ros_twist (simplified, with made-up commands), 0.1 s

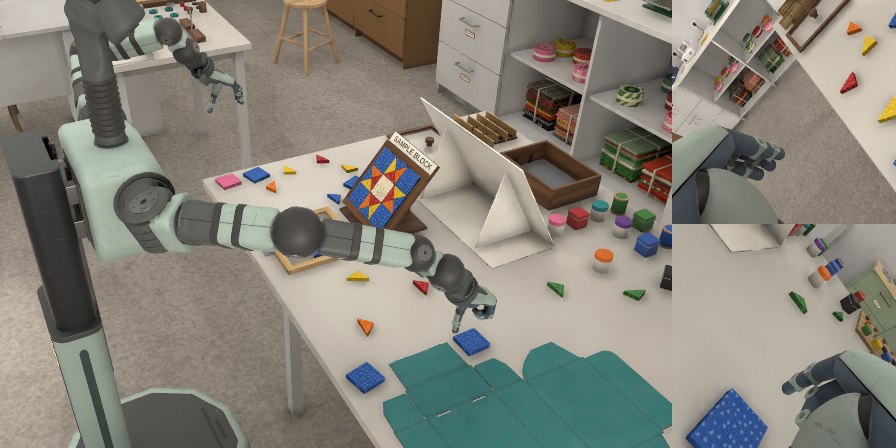R 611 -529 918, 0 1 -100, 100 2 0, 48, tips 13 -2 105, 13 80 106, 5 36 62, -8 34 56. L 441 398 1051, -1 1 -100, -99 -17 1, 81, tips 13 10 103, 18 -89 104, 3 -89 105, -11 -90 102. Base. Camera -160 -1357 1929, 39 72 -57, 88 -48 0

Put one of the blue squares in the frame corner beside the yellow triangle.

right_twist: {linear: {x: 0.002, y: -0.008, z: 0.002}, angular: {x: 0.00, y: 0.00, z: 0.00}}
right_gripper: {position: 0.048}
right_thumb: {thumb_x: 0.000, thumb_y: 0.000, thumb_z: 0.000}
right_index: {index_x: 0.000, index_y: 0.000, index_z: 0.000}
right_middle: {middle_x: 0.000, middle_y: 0.000, middle_z: 0.000}
right_ring: {ring_x: 0.000, ring_y: 0.000, ring_z: 0.000}
left_twist: {linear: {x: 0.000, y: 0.000, z: 0.000}, angular: {x: 0.00, y: 0.00, z: 0.00}}
left_gripper: {position: 0.081}
left_thumb: {thumb_x: 0.000, thumb_y: 0.000, thumb_z: 0.000}
left_index: {index_x: 0.000, index_y: 0.000, index_z: 0.000}
left_middle: {middle_x: 0.000, middle_y: 0.000, middle_z: 0.000}
left_ring: {ring_x: 0.000, ring_y: 0.000, ring_z: 0.000}
cmd_vel: {linear: {x: 0.000, y: 0.000}, angular: {z: 0.00}}
